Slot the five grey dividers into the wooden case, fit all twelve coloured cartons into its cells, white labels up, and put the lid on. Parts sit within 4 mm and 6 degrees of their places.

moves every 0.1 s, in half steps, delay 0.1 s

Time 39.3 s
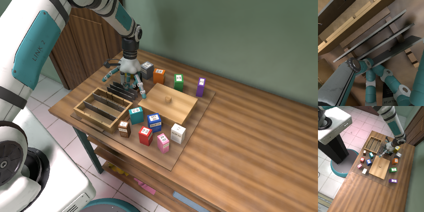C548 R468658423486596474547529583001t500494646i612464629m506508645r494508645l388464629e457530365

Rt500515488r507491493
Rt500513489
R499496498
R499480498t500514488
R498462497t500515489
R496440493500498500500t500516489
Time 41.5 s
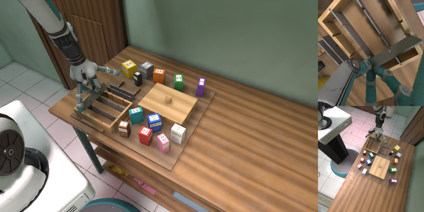C548 R439642400518598500415516550001t500495646i612464629m506509645r494508644l388464629e432496343

hold
R504508499504498509500
R507516500507494517500
R506514498505496511500
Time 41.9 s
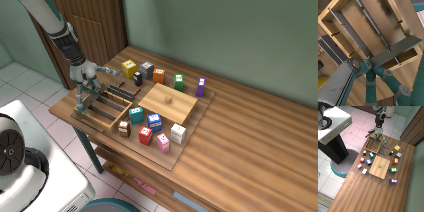C548 R439643401513599501414511549001t500495646i612464629m506509645r494508644l388464629e434497343

R502506499
R497502499
R496500501
R497500499503502501500
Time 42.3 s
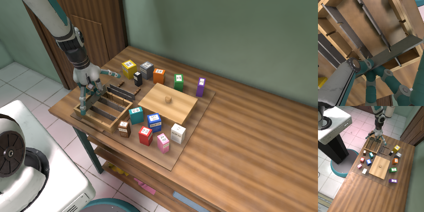C548 R439645401510599503413508548001t500495646i612464629m506508645r494508644l388464629e434497344

R497500499
R499502498498500501500
R501506497497496502500
R501508497497496502500
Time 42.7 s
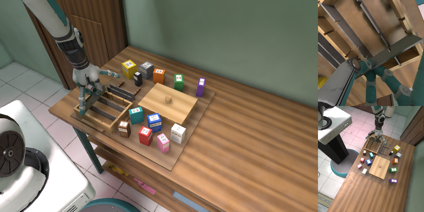C548 R438646401510599502413507549001t500495646i612464629m506508645r494508644l388464629e434498345

R502508496
R504504495498500501500
R504500495498502501500
R504498495498504501500
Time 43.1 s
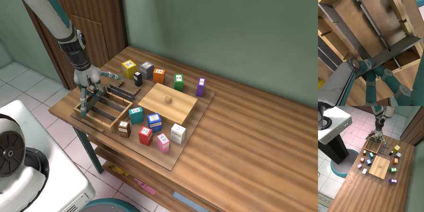C548 R439648401509600501412507547001t500495646i612464629m506508645r494508644l388464629e435499346

R504498495498506501500
R502500496498502501500
R499500498498498501500
R496500501498496501500
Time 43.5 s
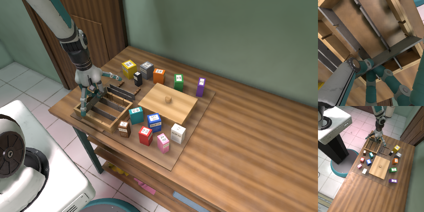C548 R439648401508600499413507549001t500495646i612464629m506508645r494508644l388464629e435499346

R496500501498494501500
R498500501497498502500
R503502501497502502500
hold
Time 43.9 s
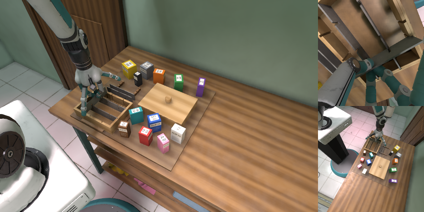C548 R439648401507600497412507547001t500495646i612464629m506508645r494508644l388464629e436500347

hold
hold
R501506497
R501514497
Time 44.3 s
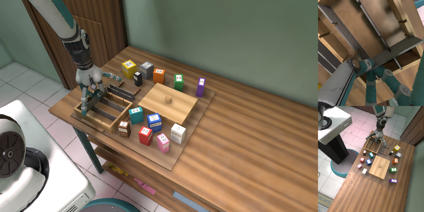C548 R439649401506600497412507548001t500495646i612464629m506508645r494508644l388464629e436501348

R500520500498500501500
R499520498
R501520497
R501520497
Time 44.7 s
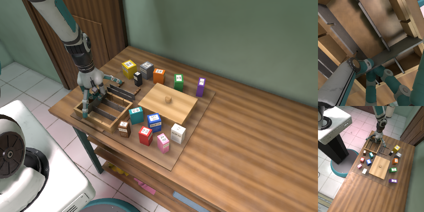C548 R439653402506600496412507548001t500495646i612464629m506508645r494508644l388464629e436504351

R501514497
R501510497r503495497
hold
hold
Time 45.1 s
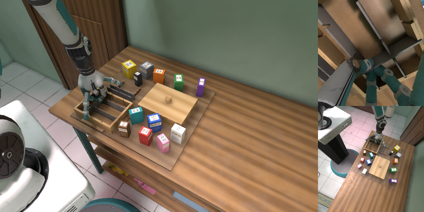C548 R439655401506600497412507547001t500494646i612464629m507508645r496508644l388464629e436505352

Rr502495497
hold
Rt500502498m502503502r497504500
Rt500493500
Rt500493500r497504500
Rt500492500r496504500
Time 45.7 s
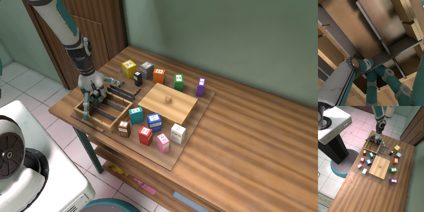C548 R439656401506600497412507547007t500490646i612464629m510511647r497509641l388464629e436505352

Rt500498500r494503500
R502502499t500502500r493503501
Rt500504500r490505504
Rr489506506
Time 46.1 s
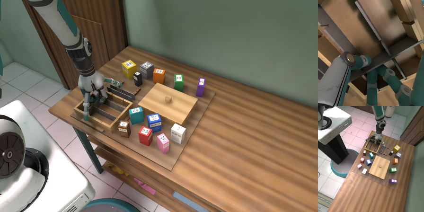C548 R439656401506600496412507547008t500488646i612464629m509511647r496509639l388464629e436505352

Rm499500500r488505506
Rr488505506
Rr487505505
Rr487505505
hold
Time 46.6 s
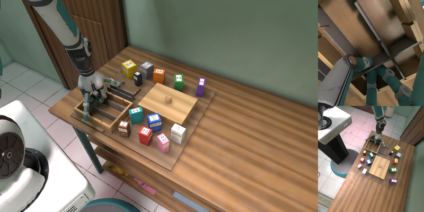C548 R439656401506600496412507547007t500490646i612464629m509511647r494509640l388464629e436505352

R502500503
R506482506499506498500r488506505
R512462511499514498500
R522464519499532498500r491506505
R532478527498552497500r496504504
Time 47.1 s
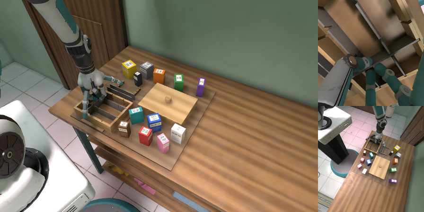C548 R440651403506600495416508554012t500490646i612464629m509512647r487513643l388464629e437503350

R536492529497568495500t500499501r505500501
R536496529494576494500r506498500
R534496526492578496500t500498501r505497500
R533498524493578497500r504496500
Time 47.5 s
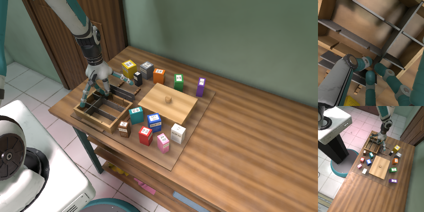C548 R448650409505599488454513588013t500489647i612464629m509511647r489515645l388464629e441508354

R533498524494580499500
R534498526494580499500r502498501
R534498526494574499500
R534498526493570500500
